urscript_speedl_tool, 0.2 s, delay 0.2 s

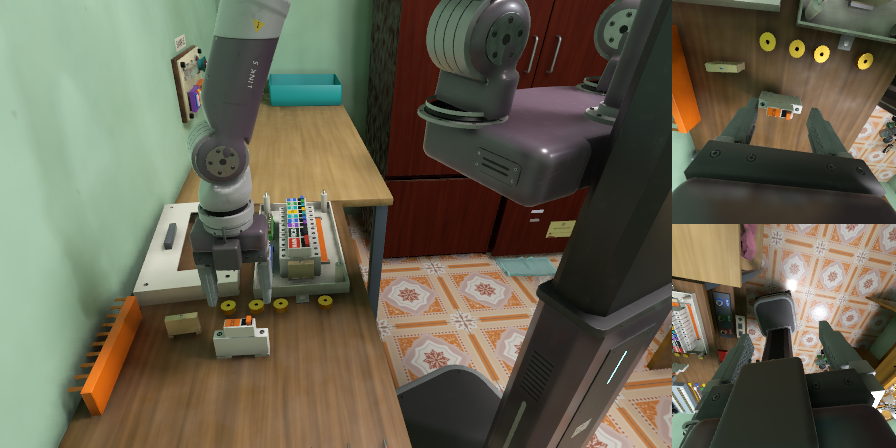R 337 131 1029, 0 100 0, 89 0 46, 94. L -135 394 447, 1 100 1, 100 -1 8, 68. Base. Camera 502, 1 52 86, 100 -2 0

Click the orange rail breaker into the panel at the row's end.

speedl(in_tool([0.000, 0.000, 0.000, 0.00, 0.00, 0.00]), a=5) # right
rq_move(0) # right
speedl(in_tool([-0.002, -0.001, -0.001, 0.00, 0.00, 0.00]), a=5) # left
rq_move(70) # left
set_base([0.000, 0.000, 0.00])
